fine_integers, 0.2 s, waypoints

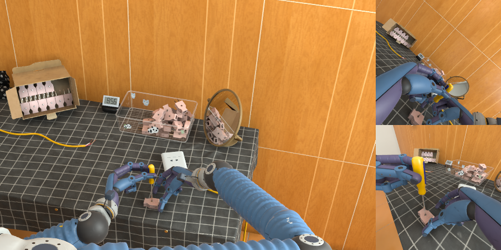R 676 -294 627, -31 56 -77, 88 47 -1, 37, tips 15 4 144, 15 78 142, 6 35 80, -9 31 70. L 656 -267 742, 67 -74 -1, -74 -67 -3, 13, tips 17 -27 145, 24 -55 142, 7 -54 142, -9 -29 61. Camera -521 -616 1936, 76 15 -64, 22 -97 3
67648,-29368,62730,-12851,-21443,-4613,3717,1543,396,14373,1532,7754,14246,644,3473,7963,-888,3134,7023,65619,-26736,74221,17280,-8014,17392,1301,1724,-2671,14484,2377,-5501,14224,699,-5442,14242,-881,-2902,6137

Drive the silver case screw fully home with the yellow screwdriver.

67650,-29364,62726,-12846,-21438,-4608,3686,1502,392,14360,1536,7764,14245,651,3451,8040,-887,3145,6993,65647,-26731,74127,17291,-8019,17396,14,1835,-5654,14139,2128,-4009,13627,525,-4097,13508,-885,-2939,6114
